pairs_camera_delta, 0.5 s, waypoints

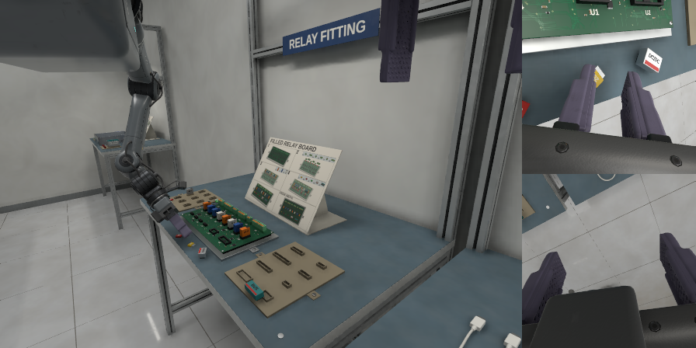R 145 -86 212, 4 96 28, 34 25 -91, 94. L -235 184 864, 66 75 -7, 18 -25 -95, 28. Base. Camera 443, -4 -96 -28

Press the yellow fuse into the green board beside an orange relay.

R: position x=+0 y=+0 z=+0 | L: position x=-4 y=+3 z=+3 rotation rx=+23.8 ry=+30.8 rz=-17.0 | base forward=+0 left=+0 turn_left=+0.0
